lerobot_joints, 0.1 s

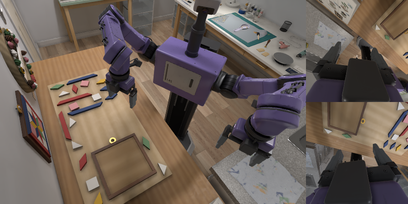R joints 147 25 58 84 100 116 -172, 479 -117 374, 0 0 -100, 0 -100 0, 94. L joints 154 40 47 73 4 -140 75, 493 326 433, 0 0 -100, 0 -100 0, 94. Torso joints 750. Base. Camera 841 198 934, -57 -28 -77, -51 85 7
{"right_j1.pos": 146.6, "right_j2.pos": 24.9, "right_j3.pos": 58.1, "right_j4.pos": 84.4, "right_j5.pos": 100.3, "right_j6.pos": 116.2, "right_j7.pos": -172.0, "right_grip.pos": 100, "left_j1.pos": 154.0, "left_j2.pos": 40.5, "left_j3.pos": 47.1, "left_j4.pos": 73.1, "left_j5.pos": 4.4, "left_j6.pos": -139.8, "left_j7.pos": 75.2, "left_grip.pos": 100, "t1.pos": 750.2, "forward.pos": 0.0, "left.pos": 0.0, "turn_left.pos": 0.0}

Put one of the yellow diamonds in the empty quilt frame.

{"right_j1.pos": 146.5, "right_j2.pos": 24.9, "right_j3.pos": 58.0, "right_j4.pos": 84.3, "right_j5.pos": 100.3, "right_j6.pos": 116.1, "right_j7.pos": -172.1, "right_grip.pos": 100, "left_j1.pos": 153.7, "left_j2.pos": 40.2, "left_j3.pos": 47.2, "left_j4.pos": 72.9, "left_j5.pos": 4.4, "left_j6.pos": -139.7, "left_j7.pos": 75.1, "left_grip.pos": 100, "t1.pos": 750.2, "forward.pos": 0.2, "left.pos": 0.0, "turn_left.pos": -0.6}
